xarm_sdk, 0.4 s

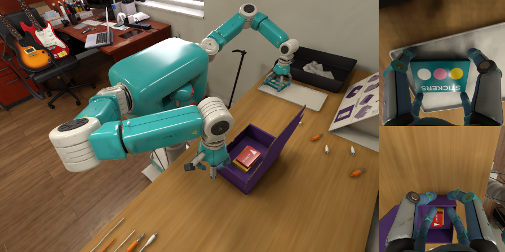R 472 -208 171, 0 0 -100, -68 74 0, 32, tips 0 -23 123, 23 0 123, 0 23 123, -22 0 123. L 364 553 19, 1 0 -100, 82 57 1, 118, tips 0 66 123, 66 0 123, 0 -66 123, -66 0 123. Base. Camera 642 -446 672, -50 47 -73, 73 68 -6
right.set_servo_cartesian([472.2, -207.6, 170.5, -179.9, 0.1, -137.4])
right.set_gripper_position(215)
right.move_thumb(0.0, -22.7, 123.1)
right.move_index(22.7, 0.0, 123.3)
right.move_middle(0.0, 22.6, 123.1)
right.move_ring(-22.3, 0.0, 123.4)
left.set_servo_cartesian([363.7, 552.5, 18.7, 179.7, 0.1, 124.6])
left.set_gripper_position(795)
left.move_thumb(0.0, 65.6, 123.0)
left.move_index(65.8, 0.0, 123.3)
left.move_middle(0.0, -65.8, 122.9)
left.move_ring(-65.6, 0.0, 123.1)
base.move(0.0, 0.0, 0.0)

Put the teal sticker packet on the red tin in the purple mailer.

right.set_servo_cartesian([472.0, -207.6, 170.6, -179.9, 0.1, -137.4])
right.set_gripper_position(216)
right.move_thumb(0.0, -22.4, 123.3)
right.move_index(23.0, 0.0, 123.6)
right.move_middle(0.0, 22.7, 123.5)
right.move_ring(-22.4, 0.0, 123.7)
left.set_servo_cartesian([363.7, 552.6, 18.7, 179.7, 0.1, 124.6])
left.set_gripper_position(569)
left.move_thumb(0.0, 53.4, 123.1)
left.move_index(51.0, 0.0, 123.4)
left.move_middle(0.0, -49.1, 123.0)
left.move_ring(-49.6, 0.0, 123.2)
